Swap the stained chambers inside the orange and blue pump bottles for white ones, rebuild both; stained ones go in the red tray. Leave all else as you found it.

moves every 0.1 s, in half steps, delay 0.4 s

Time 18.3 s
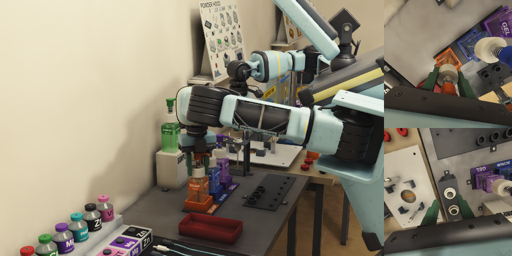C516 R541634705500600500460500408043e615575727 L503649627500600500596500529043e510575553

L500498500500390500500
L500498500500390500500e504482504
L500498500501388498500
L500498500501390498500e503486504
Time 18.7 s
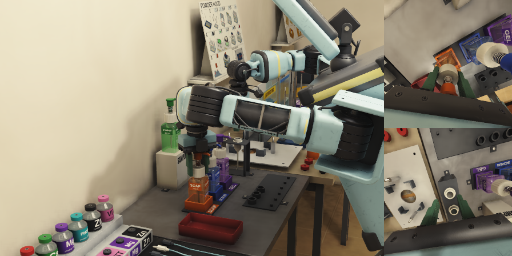C516 R541634705500600500460500408043e615575727 L503649627500600500587500549043e510575553

Re500502500 L502500501501388498500e505482507
L501500503501390498500
L501500503499390497500e508480506
L501498503501390498500
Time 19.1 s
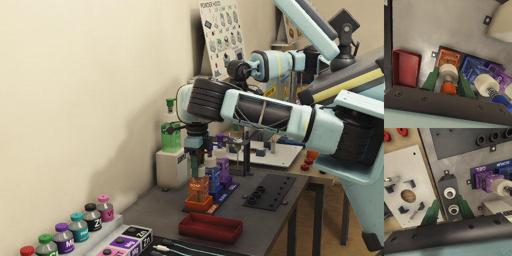C516 R541634705500600500460500408043e615575727 L503649627500600500524500597043e510571553

L501498503501390498500
L502498501501390498500e509478504
L502498501501388498500
L502498501501388498500e510478507
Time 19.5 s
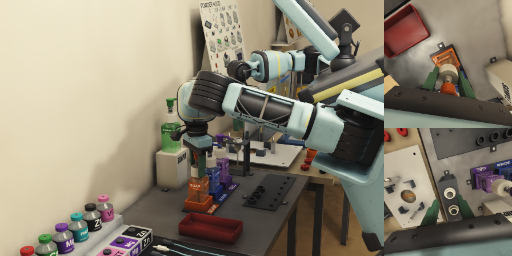C516 R541634705500600500460500408043e615575727 L503649627500600500446500584043e512568555

L501500503501390498500
L501500503501392498500e514476516
L499500502500390500500
L500498500502388501500
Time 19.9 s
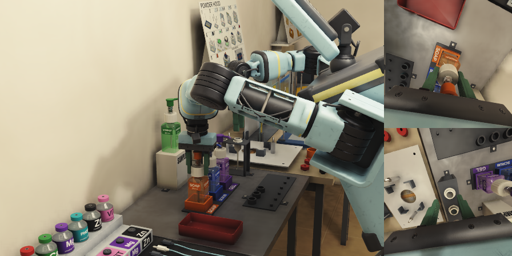C516 R541634705500600500460500408043e615575727 L503649627500600500402500518043e514563557

L500498500502390501500e516474512
L500500500501390498500
L499500502500392500500e520476519
L499500502500394500500
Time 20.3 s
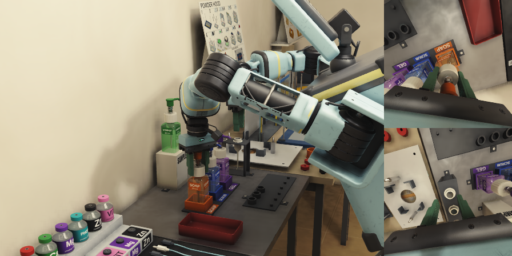C516 R542634705500600500460500408043e615575727 L503648627500600499419499441043e517559560

L500500500500394500500e508490506
L498500499500396500500e499500497
L498500499500396500500
L498500499500394500500e502498501
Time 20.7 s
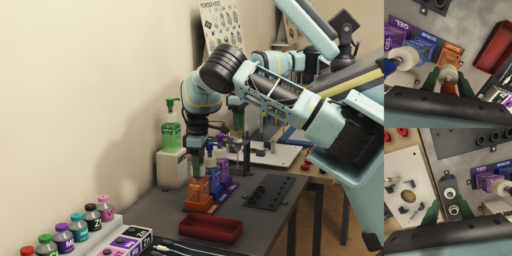C516 R542634705500600500460500408043e615575727 L503648627500600499487499401043e520554563

L500500500500394500500e496504498
L500500500498396499500
L500500500498422499500
L500500500500464500500
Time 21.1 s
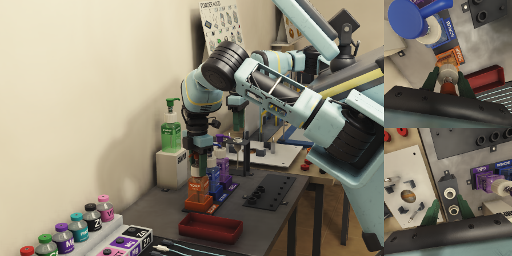C516 R541634705500600500460500408043e615575727 L503648627500600500560500420043e521552564

hold
hold
L500500500500500500510
hold
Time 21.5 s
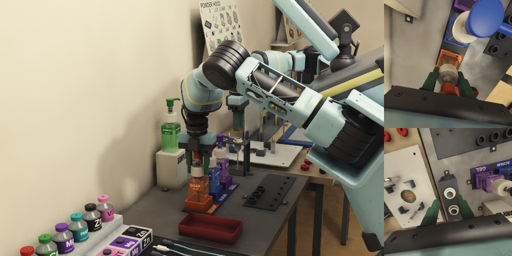C516 R541634705500600500460500408043e615575727 L503648627500600499596500471043e522552565

hold
hold
L500500500500510500500e493508492
L500500500500548500500e469536469
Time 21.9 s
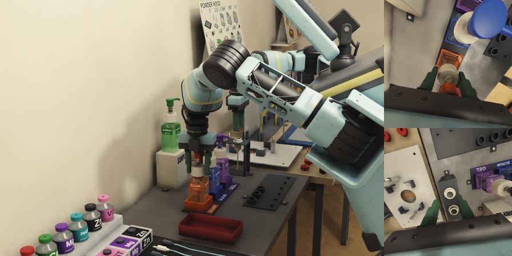C516 R541634705500600500460500408043e615575727 L503648627500600500596500472053e522552565

L500500500500586500500e453560455
L496500498502604501500
L496500498502608501500
L500500500499608502500
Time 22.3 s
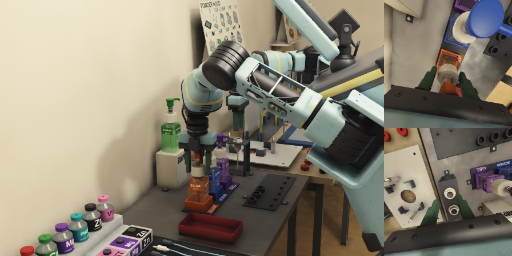C516 R542634705500600500460500408043e615575727 L503648627500600499594500465053e522552565

L502500501499606502500e492518494
L500500500500608500500
L500500500500608500500e493516492
L500500500502608501500
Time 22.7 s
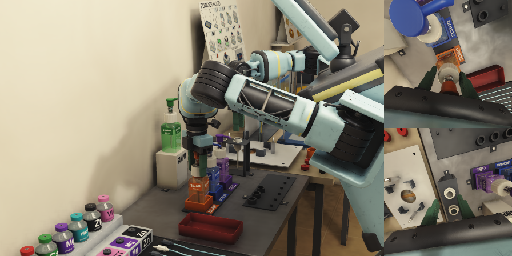C516 R541634705500600500460500408043e615575727 L503648627500600500544500410053e514562557

L500500500502608501500e493516492
L500500500500606500500
L500500500499606502500e495516497
L500500500499608502500
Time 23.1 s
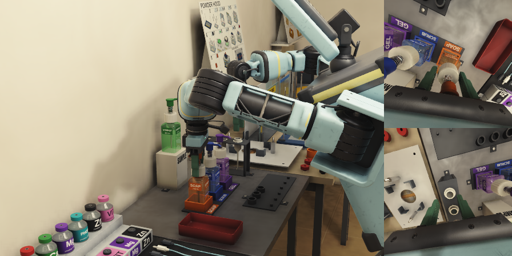C516 R541634705500600500460500408043e615575727 L503648627499600500466499406053e512567555

L500500500500608500500e496512498
L500502500500608500500
L499500502502608501500e496512498
L500500500502608501500
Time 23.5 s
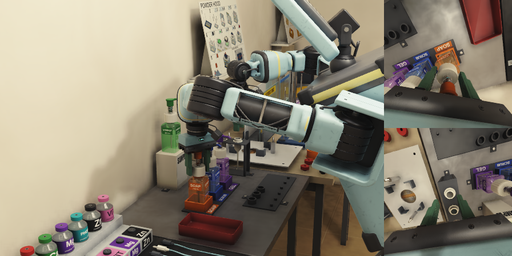C516 R541634705500600500460500408043e615575727 L503648627499600500409499458053e511570554

L500500500502608501500e496512498
L500500500499608502500
L500500500499608502500
L500500500500608500500e498510499
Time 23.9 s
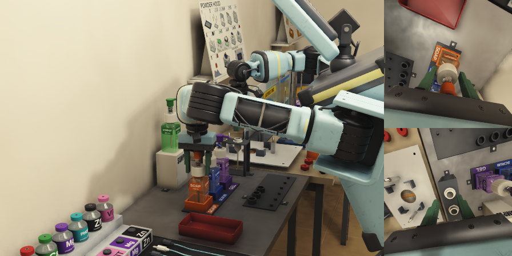C516 R541634705500600500460500408043e615575727 L503648628500600500407500536053e510573553

L500500500502608501500
L500500500502608501500e498508499
L501502498499608502500
L500500500501608503500e499504497
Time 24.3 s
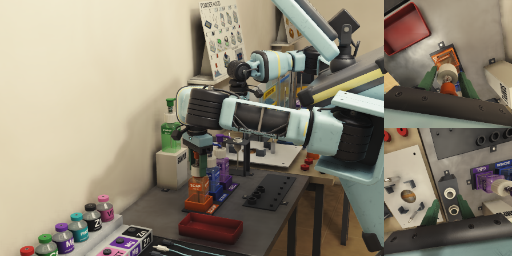C516 R542634705500600500460500408043e615575727 L503648627500600500460500592053e509576552

L500500500502598501500
L498498499500558500500
L500500500
hold
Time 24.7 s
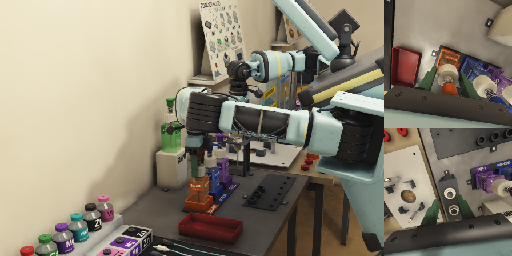C516 R541634705500600500460500408043e615575727 L503648627500600500538500592053e509578552

L500500500500500500480
L500500500
hold
hold
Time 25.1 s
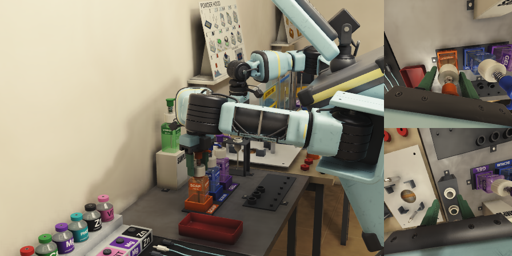C516 R541634705500600500460500408043e615575727 L503648627500600500568500573053e509579551

L500500500500490500500
L500500500500450500500
L500500500500408500500e502488501
L500500500501390498500
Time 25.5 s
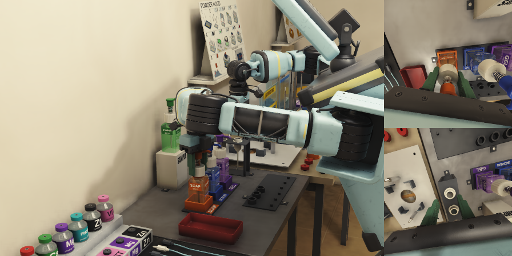C516 R541634705500600500460500408043e615575727 L503648627500600500569500573042e509579551

L500500500501388498500
L502500501501388498500e502488501
L501500503501386498500
L501500503501388498500e503488504
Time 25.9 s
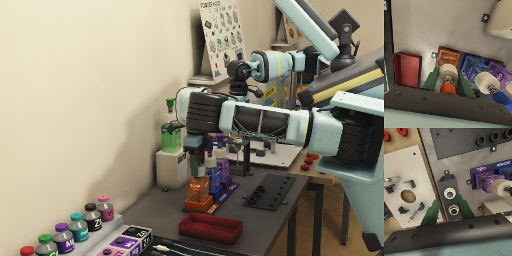C516 R541634705500600500460500408043e615575727 L503648627500600500529500596042e509578552

L501500503501388498500
L501500503503386499500e502488501
L499500502503386499500
L499498502503388499500e503484499
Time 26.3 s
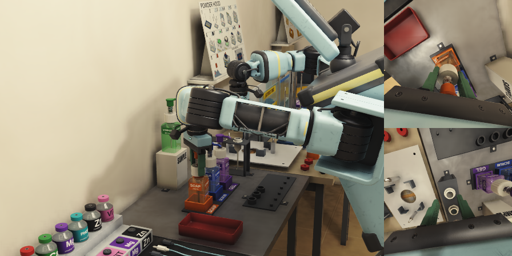C516 R541634705500600500460500408043e615575727 L503648627500600500450500586042e509576552

L498500504503388499500
L498500504502388501500e504482504
L499500502502386501500
L499500502502388501500e506482505
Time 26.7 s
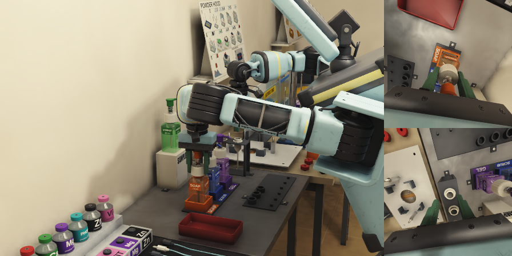C516 R542634705500600500460500408043e615576727 L503648627500600500402500520042e510574553

L497500501500388500500
L497500501500386500500e507480504
L497500501502386501500
L497500501500386500500e510476507
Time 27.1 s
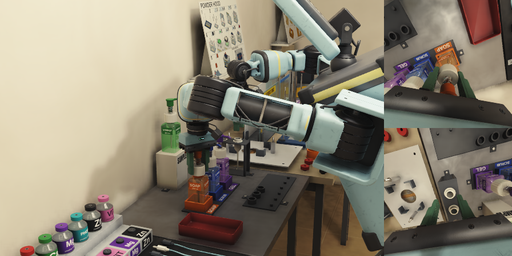C516 R542634705500600500460500408043e615575727 L503648627500600499419499442042e511570554

L497500501500388500500
L500500500500386500500e511476510
L500500500500388500500
L500500500500388500500
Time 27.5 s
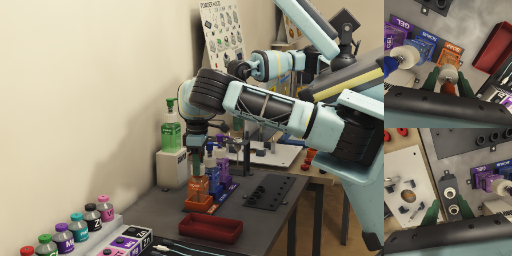C516 R541634705500600500460500408043e615575727 L503647627500600499488499401042e512566555

L500500500498386499500e513478513
L500500500498386499500
L500500500498396499500e517474515
L500502500500438500500
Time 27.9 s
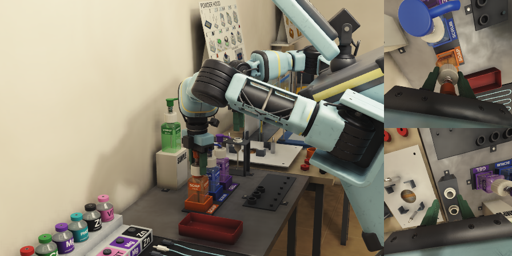C516 R542634705500600500460500408043e615575727 L503647627500600500565500424042e514562557

hold
L500500500500498500500
hold
L500502500500500500511
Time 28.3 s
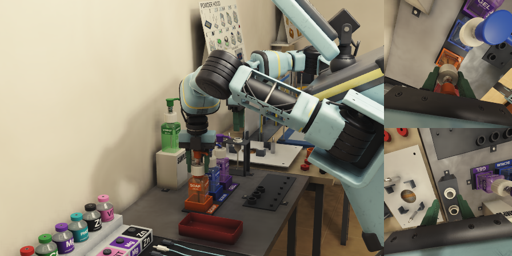C516 R541634705500600500460500408043e615575727 L503647627500600500600500491042e517557560

hold
hold
hold
L500500500500510500500
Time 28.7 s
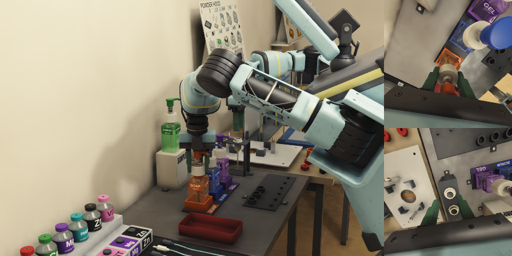C516 R541634705500600500460500408043e615575727 L503647627500600500600500494043e518556561

L500498500500548500500
L500498500500586500500
L498500499500602500500e487520485
L498500499502606501500
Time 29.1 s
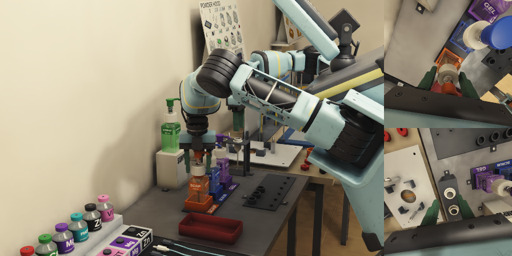C516 R541634705500600500460500408043e615575727 L503647627500600500600500494053e518556561

L500500500502606501500e488520488
L500500500500606500500
L500502500499606502500e492518494
L498500499501606503500
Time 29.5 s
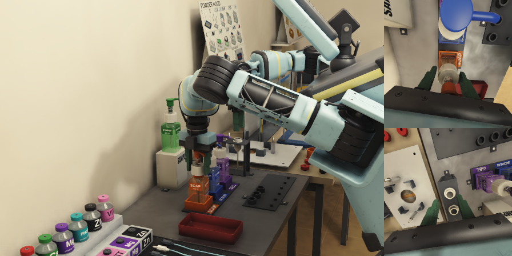C516 R541634705500600500460500408043e615575727 L503647627500600499578499437053e515560558

L500500500502606501500e492516489
L500500500500606500500
L500500500499606502500e494516495
L500500500499606502500
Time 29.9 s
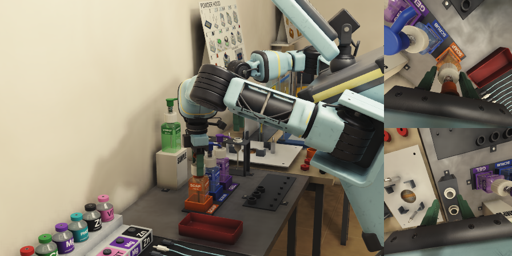C516 R541634705500600500460500408043e615575727 L503647627499600500510500400053e513564556

L500500500500606500500e495516497
L500502500500606500500
L500500500502606501500e496512496
L500500500502606501500
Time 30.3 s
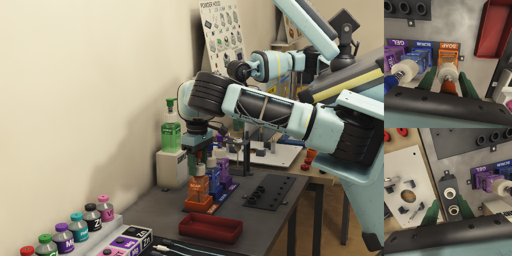C516 R541634705500600500460500408043e615575727 L503647627499600500437499422053e511568554

L500498500500606500500
L500500500499606502500e497512501
L499502502501606503500
L500500500501606503500e497510496
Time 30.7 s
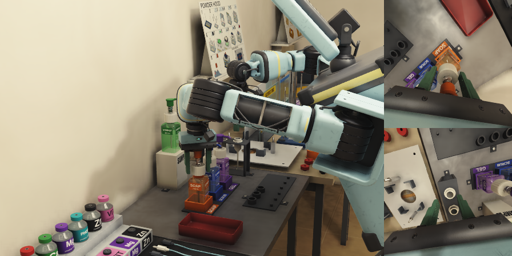C516 R541634705500600500460500408043e615575727 L503647627500600501401500490053e510571553

L501500498500606500500
L500500500500608500500e498510499
L500502500500606500500
L500500500501604503500e498506499
